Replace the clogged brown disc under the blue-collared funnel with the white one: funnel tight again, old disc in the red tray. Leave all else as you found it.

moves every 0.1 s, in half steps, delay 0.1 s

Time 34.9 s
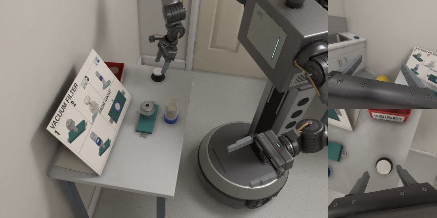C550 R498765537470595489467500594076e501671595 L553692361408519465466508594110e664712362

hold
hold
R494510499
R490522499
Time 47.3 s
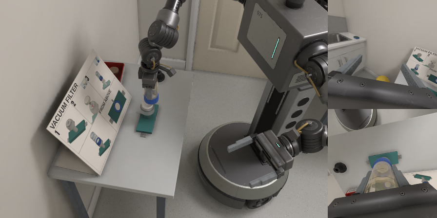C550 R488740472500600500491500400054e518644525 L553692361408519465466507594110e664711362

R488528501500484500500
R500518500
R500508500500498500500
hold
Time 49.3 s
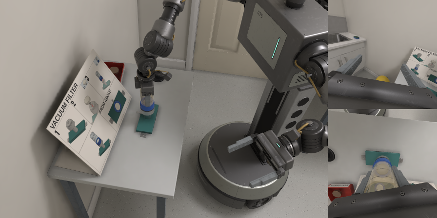C550 R485750471500600500514500401054e517651522 L553692361408519465466507594110e664712362

R500502502500548500500
R500502500500582500500
R500502500500606500500
R500502500500620500500
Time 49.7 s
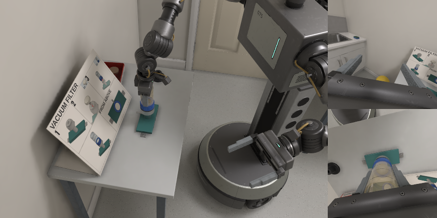C550 R485750471500600500478500403054e516653522 L553692361408519465466507594110e664711362

R500502500500622500500
R500502500500622500500
R500502500500622500500
R500502500500622500500
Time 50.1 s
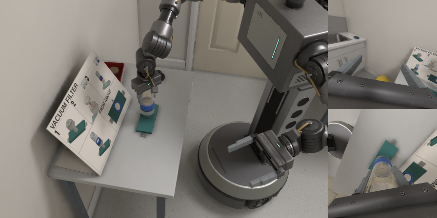C550 R485750471500600500419500441054e513658524 L553692361408519465466507594110e664711362

R498502500500622500500
R498502500500622500500
R498502500500622500500e494520503
R498502500500622500500e498506502
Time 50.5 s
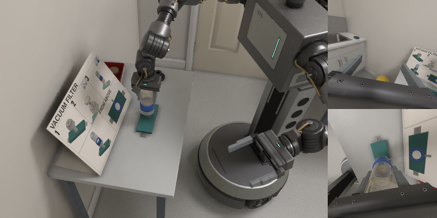C550 R485750471500600500404500528054e511663525 L553692361408518465466507594110e664711362

R498502500500622500500e500500500
R498502502500622500500e500500498
R498502502500622500500e500500500
R498502502500622500500e500500500
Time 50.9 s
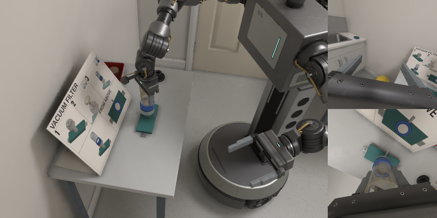C550 R485750471500600500455500589054e510664525 L553692361408518465466507594110e664712362

R498502502500622500500e500502498
R498502502500620500500e498506500
R498502502500620498500e500502498
R498502502500622498500e500500500
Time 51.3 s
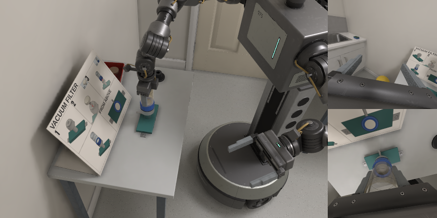C550 R485750471500600500534500594054e510664525 L553692361408518465466507594110e664711362

R498502502500620500500e500500500
R500502502500622498500e498504504
R500502502500620498500e500500502
R500502502500622500500e500498502
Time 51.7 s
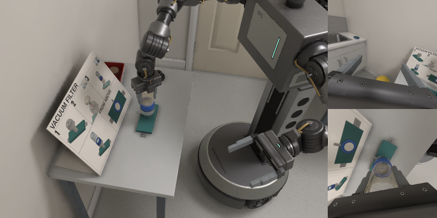C550 R485751471500600500592500540054e510664526 L553692361408519465466507594110e664712362

R500502502500620500500e498504502
R500502502500622498500e498504502
R500502502500622500500e498504504
R500502502500622500500e498506504
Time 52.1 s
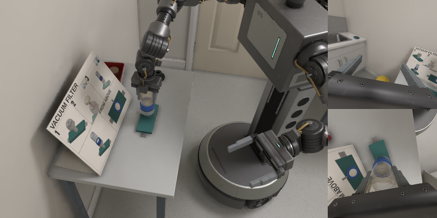C550 R485751471500600500592500461054e510665526 L553692361408519465466508594110e664711362

R500502502500620500500e498506502
R500502502500622500500e498508502
R500502502500616500500
R500502502500586500500
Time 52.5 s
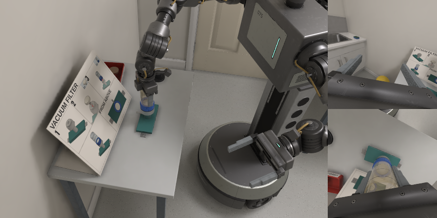C550 R485751471500600500534500406054e510666526 L553692361408519465466507594110e664712362

R500502502500550500513
R500502502500520500500
hold
hold
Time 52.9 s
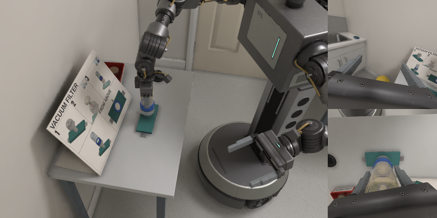C550 R485751472500600500503500400067e509668526 L553692361408519465466507594110e664711362

R500500498500496500500
R502500498500478500500
R502498500500452500500
R500498502500420500500e504476502
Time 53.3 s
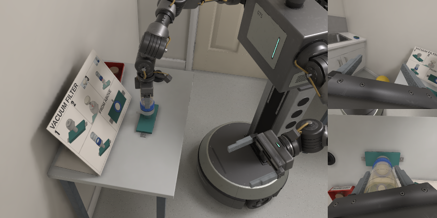C550 R485751471500600500508500400067e510668526 L553692361408519465466507594110e664711362

R500500502498396500500
R500500500500384500500
R500500500500382500500
R500498498500380500500e513468491
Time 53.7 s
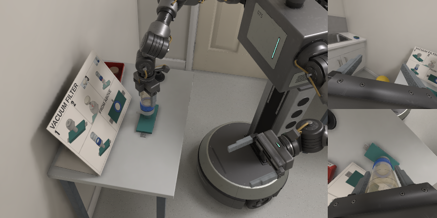C550 R485751472500600500572500431067e510664526 L553692361408519465466508594110e664711362

R500500500500380500500
R500498500500380500500
R500500502500380500500e504490498
R500498502500380500500
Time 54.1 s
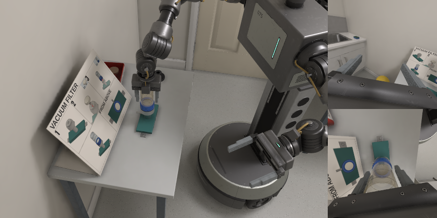C550 R485751471500600500600500505067e513658524 L553692361408519465466507594110e664711362

R500502502500380500500e500500502
R500500500500380500500e498504502
R500500500498380500500e496506502
R500498500500382500500e500500500
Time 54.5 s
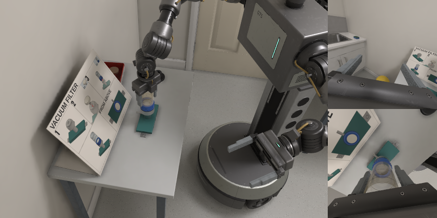C550 R485751471500600500573500569067e513658524 L553692361408519465466507594110e664711362

R500500502500382500500e500500502
R500498500500380500500e500502500
R500500500500380500500e500500500
R500500500500380500500e502498498
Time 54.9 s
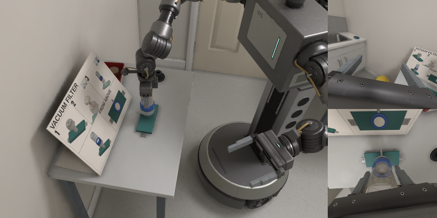C550 R485751472500600500491500600067e513658524 L553692361408519465466507594110e664712362

R500500500500380500500e502496498
R500500500500380500500e500502500
R500498500500380500500e500500502
R500500502500380500500e500500502
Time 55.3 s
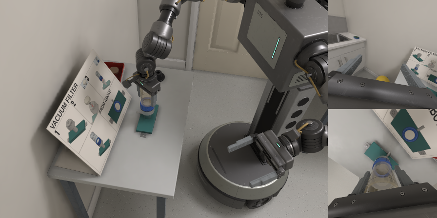C550 R485751471500600500428500570067e513658524 L553692361408519465466508594110e664711362

R498498502498380500500e498500502
R500500500500380500500
R500500500500380500500e500500500
R502500500500378500500e500500500
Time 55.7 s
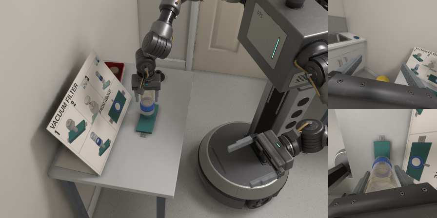C550 R485751472499600500401500487067e513657524 L553692361408519465466508594110e664711362

R500500500500380498500e497504506
R500500502500380500500
R500500500500380500500
R500498500500380500500
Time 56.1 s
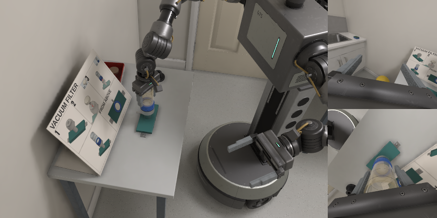C550 R485751472500600500441500419067e513657524 L553692361408519465466507594110e664711362

R500498500500384500500
R500500502500408500500
R500500500500436500500
R500500500500468500500
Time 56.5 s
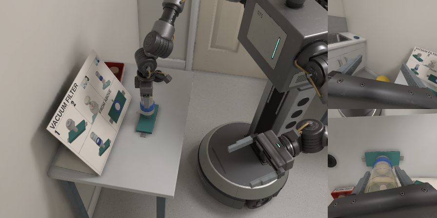C550 R485751471500600500503500400067e516652522 L553692361408519465466507594110e664711362

hold
R500498500500498500500
R500500502500500500477
R500500502
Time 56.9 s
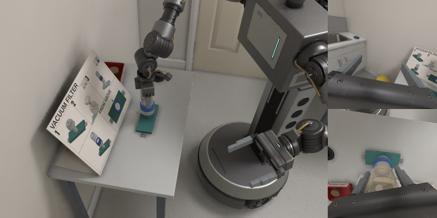C550 R485751471499600500517500402067e517651521 L553692361408519465466507594110e664711362

hold
hold
hold
hold
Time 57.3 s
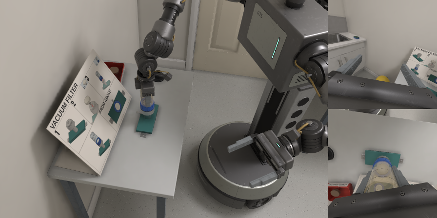C550 R485751471500600500517500402054e517651521 L553692361408519465466507594110e664711362

hold
hold
R500500502500522500500
R500500502500548500500
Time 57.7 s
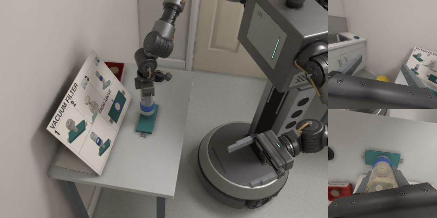C550 R485751471500600500517500401054e517651521 L553692361408519465466507594110e664711362

R500502500500580500500
R500502500500602500500
R500502500500616500500
R500504500500618500500e481536512
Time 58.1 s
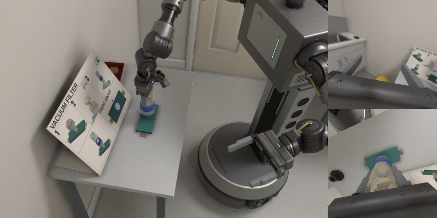C550 R485751471500600500461500408054e515654523 L553692361408519465466508594110e664711362

R500504500500618500500
R500504500500618500500
R500502500500618500500
R498502500500618500500
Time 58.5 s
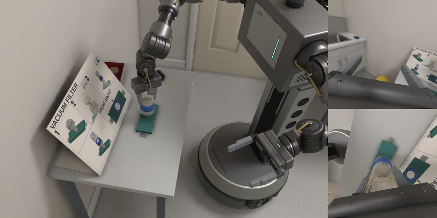C550 R485751471500600500407500463054e512660524 L553692361408519465466508594110e664712362

R498502500500618500500
R498502500500618500500e496518502
R498502500500618500500e500504500
R498504502500618500500e502496496
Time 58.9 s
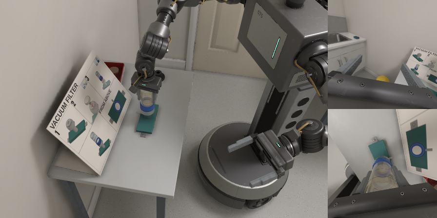C550 R485751471500600500409500541054e510665525 L553692361408519465466507594110e664712362

R498504502500618500500
R498504502500618500500e500500498
R498504502500618500500e500498498
R498504502500618500500e502494496
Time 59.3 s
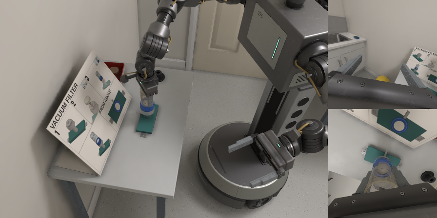C550 R485751471500600500466500594054e510665525 L553692361408518465466507594110e664711362

R498504502500618500500
R498504502500618500500e500502498
R498502502500618498500e500500500
R500502502500618498500e500500500
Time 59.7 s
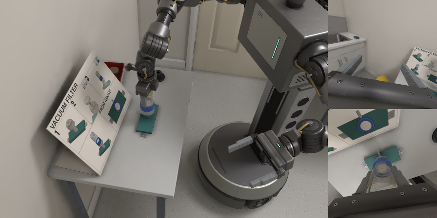C550 R485751471500600500543500590054e510665526 L553692361408518465466507594110e664711362

R500502502500618498500e498506502
R500502502500618498500e500500500
R500502502500620498500e500500500
R500502502500618498500e500502500
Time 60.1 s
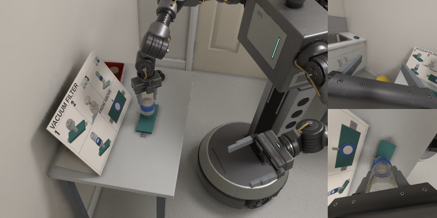C550 R485751471500600500595500533054e510665526 L553692361408519465466507594110e664711362

R500502502500620498500e498504504
R500502502500620498500e500500500
R500502502500618498500e500500500
R500502502500618500500e500500500
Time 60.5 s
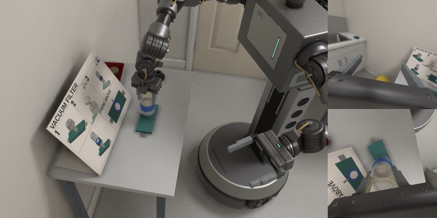C550 R485751471500600500589500455054e510665526 L553692361408519465466507594110e664711362

R500502502500620500500
R500502502500614500500
R500502502500588500500
R500502502500562500500
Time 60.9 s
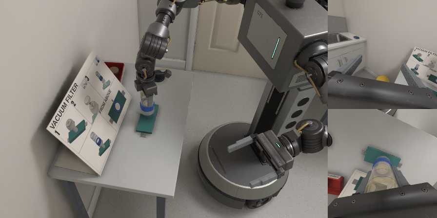C550 R485752471500600500533500406054e510667526 L553692361408519465466507594110e664711362

R500502502500532500500
R500502502500520500500
hold
hold
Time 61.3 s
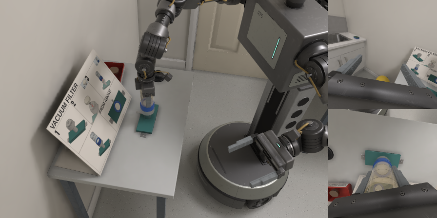C550 R486752471500600500518500402054e509669526 L553692361408519465466507594110e664711362

R498502500500512500526
hold
hold
R500502500
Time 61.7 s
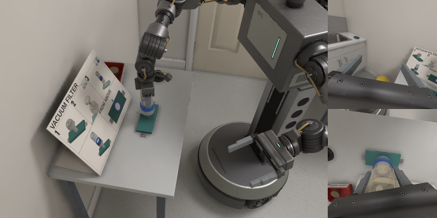C550 R485752472500600500516500401068e509669526 L553692361408518465466507594110e664712362

hold
hold
R500496500500498500510e502490500
R500482500500490500500e506470499
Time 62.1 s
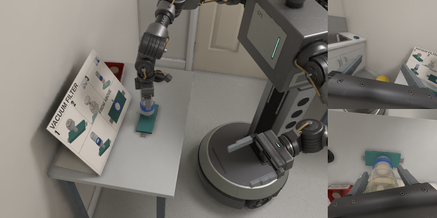C550 R485752472500600500513500401087e509669526 L553692361408519465466507594110e664711362

R500460500500478500500e510452499
R500432500500464500500e514438501
R502412500500452500500
R502400500498444502500e521420506
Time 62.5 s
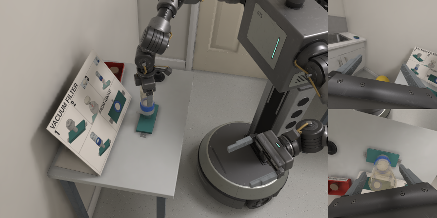C550 R485743471500600500530500405090e511662526 L553692361408519465466507594110e664711362

R504404504498444504500e524412519
R510418515490450515500e504416561
R522438524481458524500
R529456529475468532500
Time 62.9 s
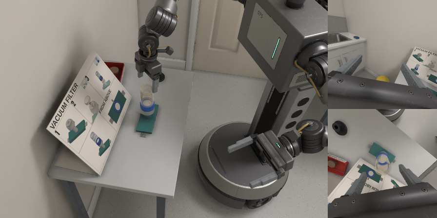C550 R487726473494600495562500421090e514645530 L553692361408519465466507594110e664711362

R529468531474476534500
R524478523479484526500
R517486512486490517500
R510494503493496507500
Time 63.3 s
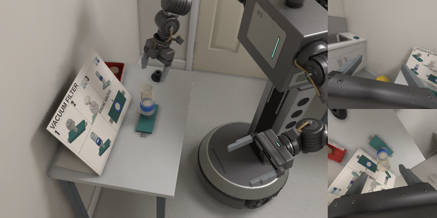C550 R492720478476595478573503431090e510638551 L553691361408518465466508594110e664712362

hold
hold
hold
hold
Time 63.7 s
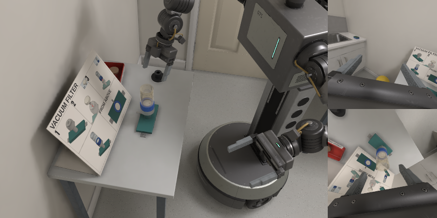C550 R493719478474594476573503432090e510638554 L553692361408519465466507594110e664712362

hold
hold
hold
hold
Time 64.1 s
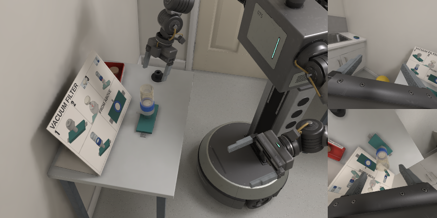C550 R493719478474594476573503432090e510638554 L553692361408519465466507594110e664711362

hold
hold
hold
hold
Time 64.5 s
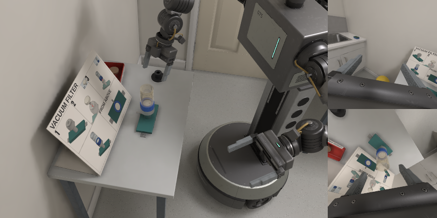C550 R493719478474594476573503432090e510638554 L553692361408519465466508594110e664711362

hold
hold
hold
hold
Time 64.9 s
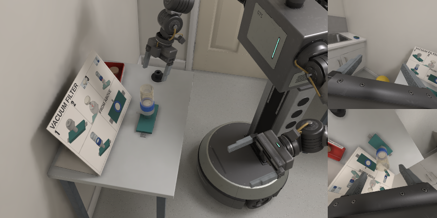C550 R493719478474594476573503432090e510638554 L553692361408519465466508594110e664711362

done
